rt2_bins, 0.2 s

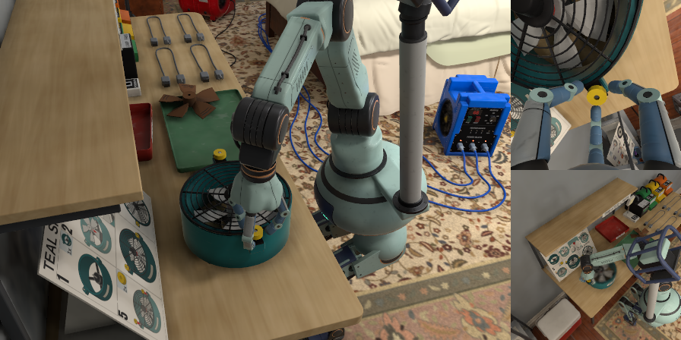R 353 367 121, 2 -4 -100, -50 87 -5, 43, tips 0 -29 147, 25 15 147, -26 15 146. Base. Camera 529 974 772, -22 -75 -62, -96 27 1

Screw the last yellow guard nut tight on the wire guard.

0 128 128 128 128 128 217 178 128 128 128 128 128 128 128 128 128 128 128 128
